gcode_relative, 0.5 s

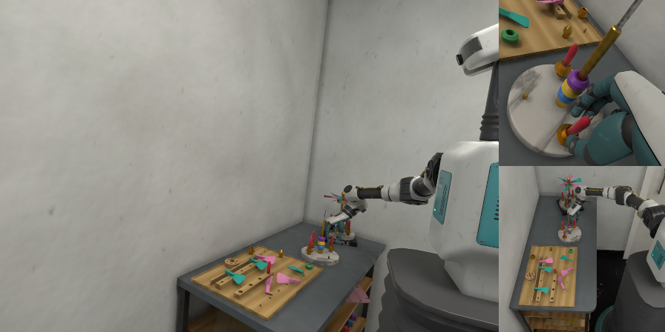R 307 -649 77, 0 18 -98, 94 33 6, 21, tips 15 29 124, 24 65 125, 6 65 125, -10 41 61, -22 40 55. Base. Camera 256 725 545, 34 -93 -12, -93 -35 9

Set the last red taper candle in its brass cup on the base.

G91 G1 X1.7 Y-1.9 Z17.1 A-0.2 B0.0 C0.5 S20.4
M100 (index) 0.0 -1.3 0.5
M100 (ring) 0.1 0.4 2.5
M100 (little) -0.5 0.1 1.0
